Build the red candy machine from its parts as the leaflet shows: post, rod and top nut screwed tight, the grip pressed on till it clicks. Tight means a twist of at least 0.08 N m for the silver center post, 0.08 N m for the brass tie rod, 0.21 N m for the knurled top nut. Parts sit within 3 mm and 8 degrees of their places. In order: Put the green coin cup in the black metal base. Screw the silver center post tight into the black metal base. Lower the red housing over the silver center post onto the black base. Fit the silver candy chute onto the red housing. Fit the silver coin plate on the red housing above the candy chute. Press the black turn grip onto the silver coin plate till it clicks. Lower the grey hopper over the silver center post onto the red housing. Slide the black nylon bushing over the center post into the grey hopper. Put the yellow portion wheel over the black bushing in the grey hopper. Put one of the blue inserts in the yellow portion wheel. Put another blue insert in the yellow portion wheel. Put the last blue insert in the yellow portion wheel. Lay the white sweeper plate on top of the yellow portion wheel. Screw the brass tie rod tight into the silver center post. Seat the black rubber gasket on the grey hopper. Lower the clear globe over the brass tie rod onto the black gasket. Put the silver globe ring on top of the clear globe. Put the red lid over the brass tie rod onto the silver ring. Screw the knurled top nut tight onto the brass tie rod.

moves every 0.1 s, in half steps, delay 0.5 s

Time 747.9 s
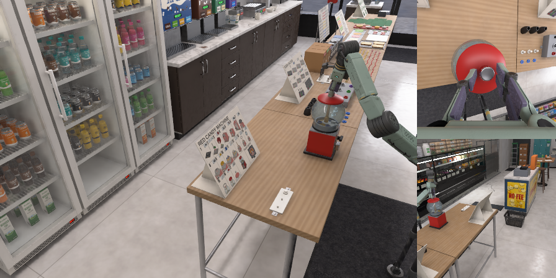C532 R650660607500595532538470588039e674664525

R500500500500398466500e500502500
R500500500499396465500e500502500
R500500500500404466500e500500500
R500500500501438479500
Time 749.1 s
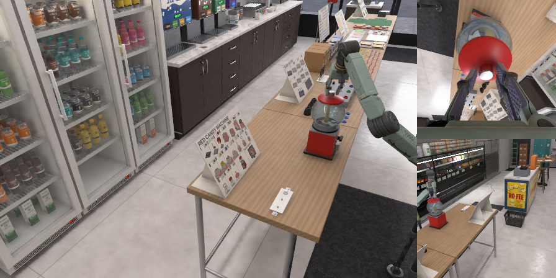C532 R650660607500595533402494517038e674663525

R500500500499508503500
R500500500499542515500
R500500500500580527500
R498500501502602537500
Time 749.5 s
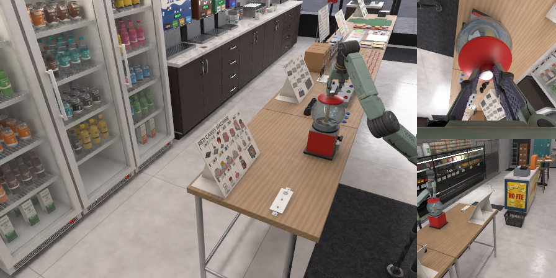C532 R650660607500594533402494517029e674664525

R499500503502606539500e490514507
R501500502502604539500e496506499
R498500501504606539500e498502494
R498502501504608539500e499504490
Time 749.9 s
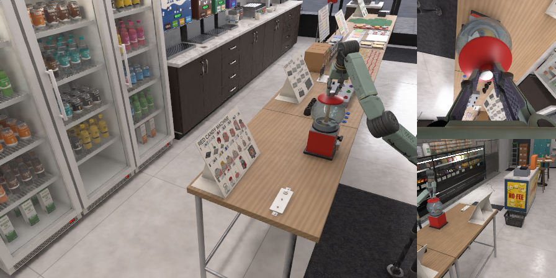C532 R650660606502595532411487544029e673665527

R498502501504606539500e499504492
R500502500503606537500e499504492
R500502500503606537500e498504494
R500502500503606537500e496504495
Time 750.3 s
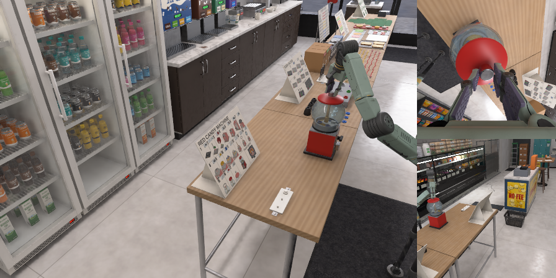C532 R650660607501595531463472588029e671666529

R500502500501606535500e499502498
R498504501499604536500e500500500
R498504501499604536500e500500500
R500506500500606538500e499502496
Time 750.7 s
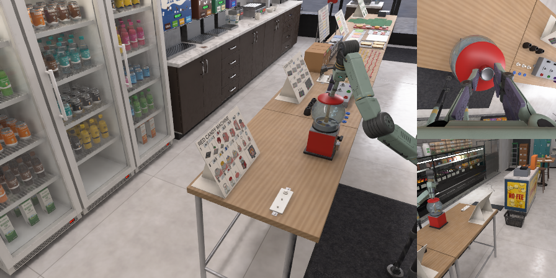C532 R650660607500595532551473581029e671667528

R500506500500604538500e499502496
R498506501500606538500e499502498
R498506501500606538500e499502498
R498504501500604540500e499500496
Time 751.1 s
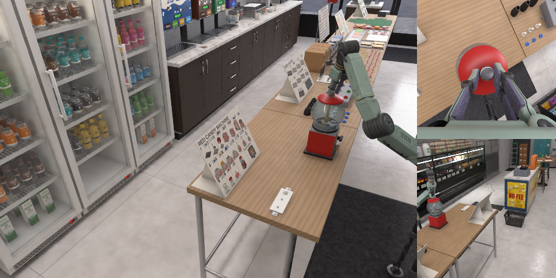C532 R650660607500594533598492521028e671667528

R498502501501606542500e500502494
R500502500502608539500e500502494
R500502500504608539500e499504492
R498502501503606537500e498504492
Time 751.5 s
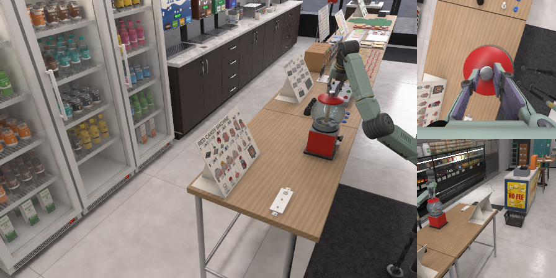C532 R650660607502595532589514456028e671667528

R498500501503608537500e498504494
R500500500503604537500e498504492
R500500500503608537500e500504494
R500502500501606535500e499502496
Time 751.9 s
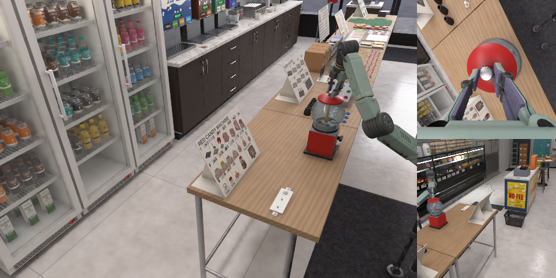C532 R650660607501595531528529409029e671667528

R500502500500598534500e499500498
R498502501500562521500
R497504499499524509500
hold
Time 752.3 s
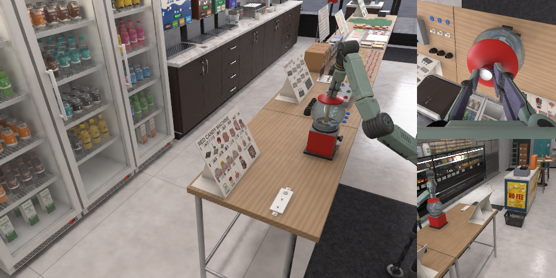C532 R650660607500595532449527418029e671667528

hold
R498504501499498503512
hold
hold
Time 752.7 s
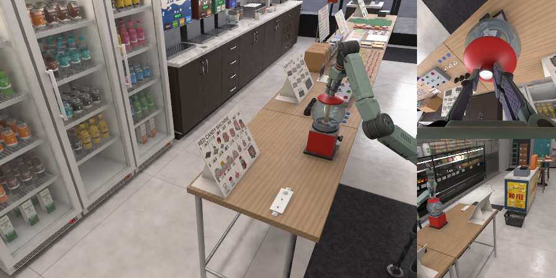C532 R650660607501594533409515460028e671668528

R500500500500500500500
hold
hold
R500500500499478492500
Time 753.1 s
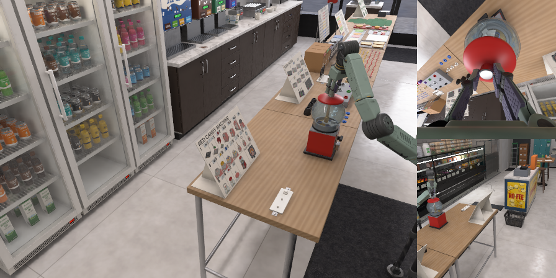C532 R650661607500594533409514460033e671668527

R500500500499436477500
R500500500500406468500
R502500499499396465500
R502500499499396465500e512488492
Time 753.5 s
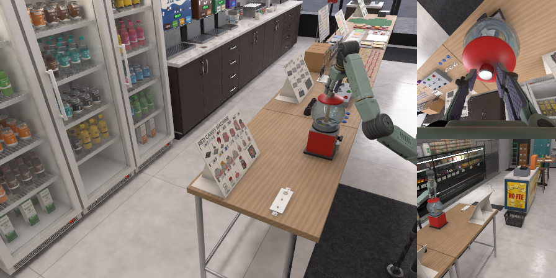C532 R650661607500594533409514460040e671668527

R500500500501396464500e503498497
R498500501501394464500e499502498
R499500498499396465500e500500500
R500500500499394465500e500500500
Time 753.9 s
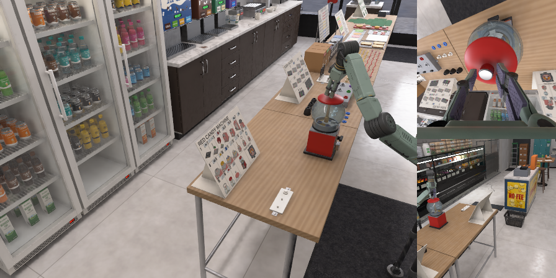C532 R650661607500595533442526423040e674664525

R500500500501396464500e500502500
R500500500501394464500e498502501
R500500500501394464500e498500501
R501500502499396465500e500500500
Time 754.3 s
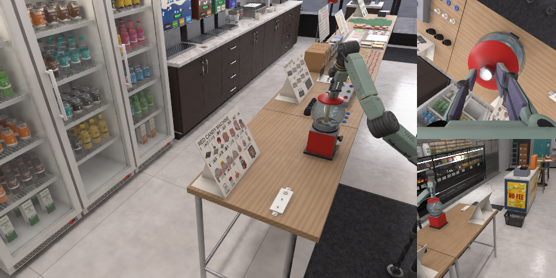C532 R650661607500595532529531409040e674664525

R500500500500394462500e500500500
R500500500501396464500e500500500
R499500498499392465500e500500500
R500500500499396465500e501500502
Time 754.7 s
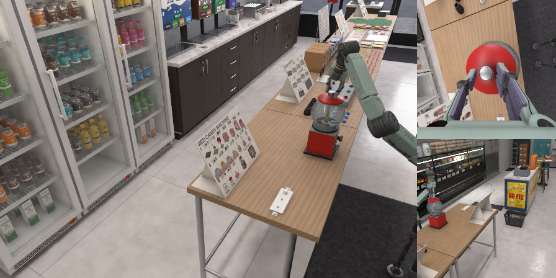C532 R650661607500595532584518448040e674664525

R500500500500394462500e500500500
R500500500501394464500e500500500
R500500500499396465500e498500501
R500500500499396465500e498500501
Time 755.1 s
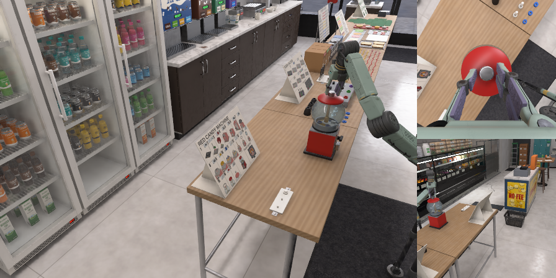C532 R650661607500595532595490531040e674664525

R500500500499394465500e500500500
R500500500501394464500e500500500
R500500500501394464500e500500500
R500500500499396465500e500500500
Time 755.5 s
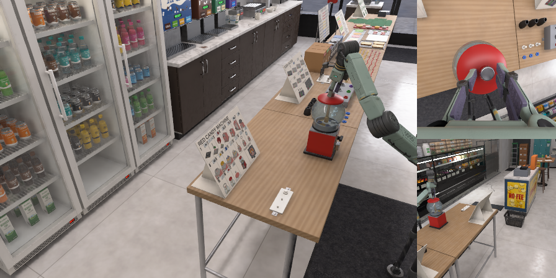C532 R650661607500595532541471586040e674664525

R500500500499396465500e500500500
R500500500500394462500e500500500
R500500500500392462500e500502500
R500500500499416471500
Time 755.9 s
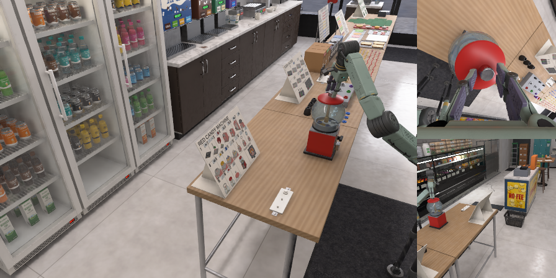C532 R650661607500595533462470587040e674664525

R501500502500458485500e500500500
R500500500
hold
R500500500500500500477
